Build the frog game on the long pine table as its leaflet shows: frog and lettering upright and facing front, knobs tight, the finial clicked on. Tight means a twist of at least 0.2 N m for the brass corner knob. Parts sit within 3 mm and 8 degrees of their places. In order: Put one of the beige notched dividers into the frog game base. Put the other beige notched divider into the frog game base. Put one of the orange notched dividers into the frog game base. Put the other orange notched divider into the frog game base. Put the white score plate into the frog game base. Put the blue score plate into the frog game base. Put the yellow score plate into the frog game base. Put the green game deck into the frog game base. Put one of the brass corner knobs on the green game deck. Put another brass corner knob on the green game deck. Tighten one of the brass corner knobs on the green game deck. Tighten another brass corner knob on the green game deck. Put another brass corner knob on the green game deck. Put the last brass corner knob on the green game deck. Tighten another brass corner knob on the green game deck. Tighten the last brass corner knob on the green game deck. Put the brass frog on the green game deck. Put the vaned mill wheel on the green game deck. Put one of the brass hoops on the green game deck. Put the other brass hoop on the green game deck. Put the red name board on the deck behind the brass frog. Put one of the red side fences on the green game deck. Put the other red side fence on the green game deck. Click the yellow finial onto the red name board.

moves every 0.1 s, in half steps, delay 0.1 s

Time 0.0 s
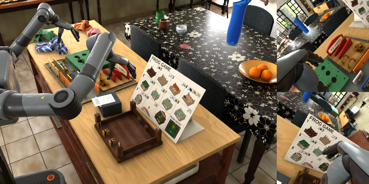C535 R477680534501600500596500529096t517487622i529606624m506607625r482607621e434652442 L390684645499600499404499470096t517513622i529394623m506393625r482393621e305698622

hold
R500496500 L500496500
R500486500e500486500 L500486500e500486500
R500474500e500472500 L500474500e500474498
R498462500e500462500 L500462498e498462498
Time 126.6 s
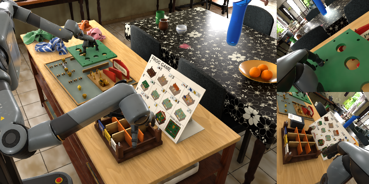C535 R499677431500600500530500595096t517487622i529606623m506607625r482607621e410649393 L422711654499600500424499435041t515493624i527414625m506456564r487458557e321628623

L541496399500502498500e512536497
L539498399e518540497
L539498399500502500500e524548494
L541498399e530550494
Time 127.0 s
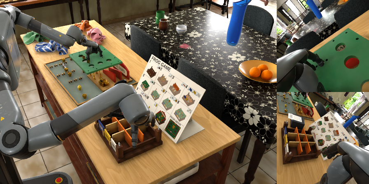C535 R499677431500600500530500595096t517487622i529606623m506607625r482607621e410649393 L429711635500600501423500436042t517493624i527414625m506455563r486457556e323635623

L541496399498502500500
L539496401
L541498399
L541498401500504498500
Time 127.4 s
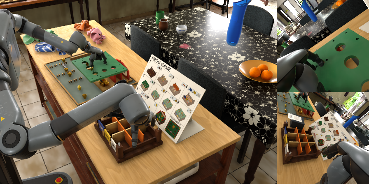C535 R499677431500600500530500595096t517487622i529606623m506607625r482607621e410649393 L439711610499600500423500437042t517493624i527414625m506455563r486457556e333650619

L539498399
L539498401e562546472
L541496401e568542469
L539496401498502500500e570542463
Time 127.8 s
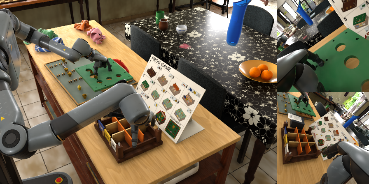C535 R499677431500600500530500595096t517487622i529606623m506607625r482607621e410649393 L448711587500600500422500438042t517493624i527414625m506455563r486457556e347661613

L539498399e569540457
L539498401500502500500e571534453
L539496399e573528449
L539496399e570524445
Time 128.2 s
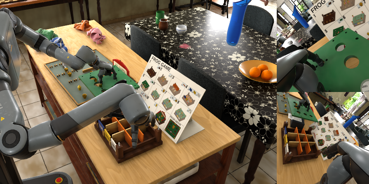C535 R499677431500600500530500595096t517487622i529606623m506607625r482607621e410649393 L456711568500600500421500439042t517493624i527414625m506455563r486457556e359668605

L539496401500502498500e570518441
L539498401e566514437
L539498401e566508433
L539496399498502500500e563502429
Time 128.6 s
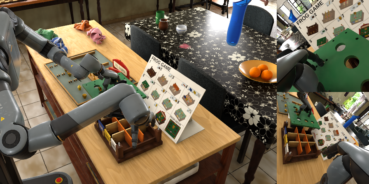C535 R499677431500600500530500595096t517487622i529606623m506607625r482607621e410649393 L465711546500600501420501439042t517493624i527414625m506455563r486457556e374672592

L539496401e559498426
L539496401500502498500e557492424
L539496401500502498500e555486422
L539496401t503466495e550480416
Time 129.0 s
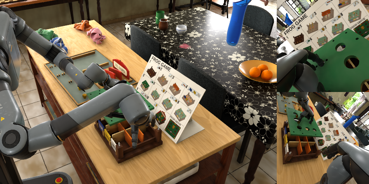C535 R499677431500600500530500595096t517487622i529606623m506607625r482607621e410649393 L474711523500600501420501440042t517493624i527414625m506455563r486457556e388672575

L537496401e544474415
L536498405498502498500e540470417
L525510434e530472444
L514520465e520478473
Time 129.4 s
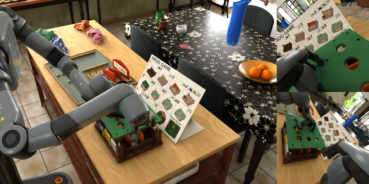C535 R499677431500600500531500595096t517487622i529606623m506607625r482607621e410649393 L482712501500600501419501441042t515493624i527414625m506455563r486457556e399664553

L505514490t506467495e509490491
Le504498500
hold
hold
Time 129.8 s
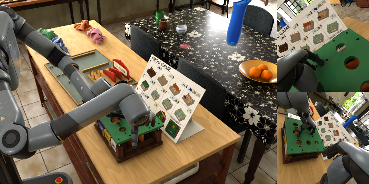C535 R499677431500600500530500595096t517487622i529606623m506607625r482607621e410649393 L483714500501600500419501441042t516493624i527414625m506455563r486457556e400663552

L496500498502498500500
L496502498502496500500e506494500
L496500498e508494503
hold
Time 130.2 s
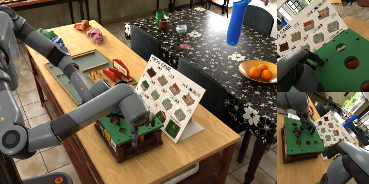C535 R499677431500600500530500595096t517487622i529606623m506607625r482607621e410649393 L482715500501600501420501440042t516493624i527414625m506455563r486457556e401663552

hold
hold
L500498500
L500502502500502500500e507492508
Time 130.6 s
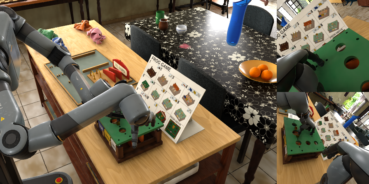C535 R499677431500600500530500595096t517487622i529606623m506607625r482607621e410649393 L482715500501600501420501440042t516493624i527414625m506455563r486457556e401662552

L500504500e509488509
L500504502e506492506
L500504500e502496502
L500502500t506466494i497534493
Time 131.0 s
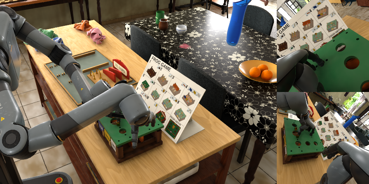C535 R499677431500600500530500595096t517487622i529606623m506607625r482607621e410649393 L483717500500600501420501440042t516493624i527414625m506455563r486457556e402661553

L498500500
L498498500
hold
hold
L498504500
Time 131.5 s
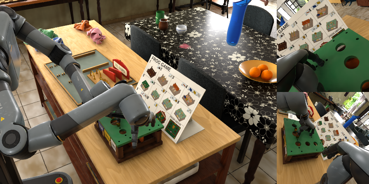C535 R499677431500600500530500595096t517487622i529606623m506607625r482607621e410649393 L482718500500600501420501440042t517493624i527414625m506455563r486457556e402661553

L498512498e504494502
L498514498e508490501
L498512500e506492502
L498506500500502500500
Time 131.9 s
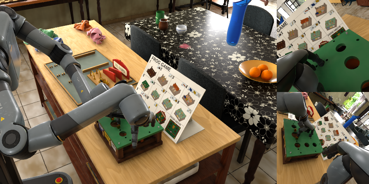C535 R499677431500600500530500595096t517487622i529606623m506607625r482607621e410649393 L482721500500600502420501441042t517493624i527414625m506455563r486457556e403660553

hold
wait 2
Rr501492501
Rr503463497
Rr505438472
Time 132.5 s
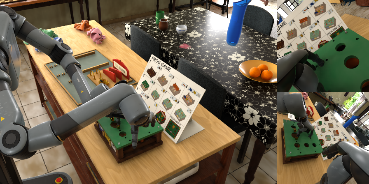C535 R499677431500600500530500595096t517487622i529606623m506607625r482605621e410649393 L482721500500600502419501441042t517493624i527414625m506455563r486457556e403659554

Rr504445451
Rr502471455
Rr500493475
Rr500499492
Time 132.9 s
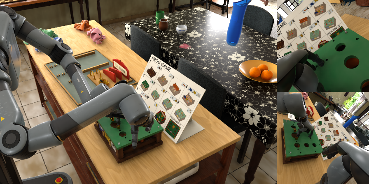C535 R499677431500600500530500595096t517487622i529606623m506607625r487540575e410649393 L482721500500600501419501441042t517493624i527414625m506455563r486457556e403660554

Rr500500494
Rt500505501i499495501m500494500r500501495 L500500500t502483499i498517499
Rt500511502i499489501m500489500 Lt499500500i500501500
Rt500513502i499489501m500488500 L498496500t500501500i500499500
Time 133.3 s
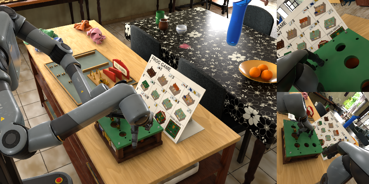C535 R499677431500600500530500595096t517489622i529603624m506604625r487540567e410649393 L482721500500600501419501441043t517494624i527414625m506455563r486457556e403659553

Rt500512501i499488500m500488500 Lt500501500i500499500
Ri499488500m500488500 L500490500t500501500i500499500
Ri499489500m500488500 L500476500t500502500i500498500
Rt500503498i499489500m500488500 L500462500t501504500i501496500m500501504r500502504
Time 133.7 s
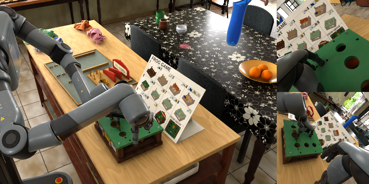C535 R499677431500600500530500595068t517503625i527587625m506588625r487540567e410649393 L482720500501600502419501441047t516496624i527411625m506455563r486457556e404659554

Rt500508499i499488500m500488500 L498456502m500502507r500503506
Rt500511500i499489500m500489500 L499462518t500502500i500498500m500501508r500502507
Rt500512500i500495500m500495500 L503474550500498500500m500500507r500501506
R489504519t500511500i500497500m500496500 L506488580m500499505r500500505e494498565
